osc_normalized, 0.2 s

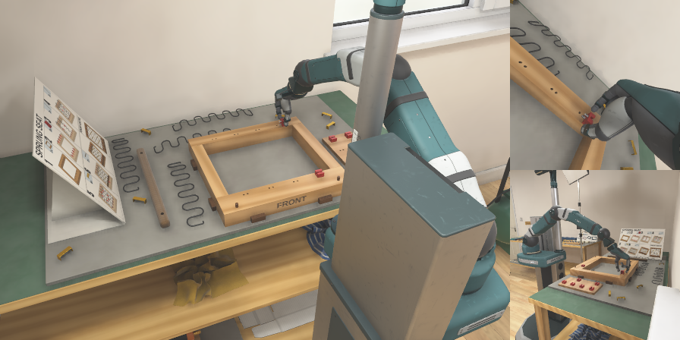R 36 729 81, -1 0 -100, 0 100 0, 18, tips 15 23 125, 15 70 126, 6 43 74. Base. Camera -521 -402 830, 30 74 -61, 92 -38 -1

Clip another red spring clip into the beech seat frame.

[0.004, 0.000, -0.029, 0.000, 0.000, 0.000, 0.62, 0.000, 0.000, 0.000, 0.000, 0.000, 0.000, 0.000, 0.000, 0.000, 0.000, 0.000, 0.000]
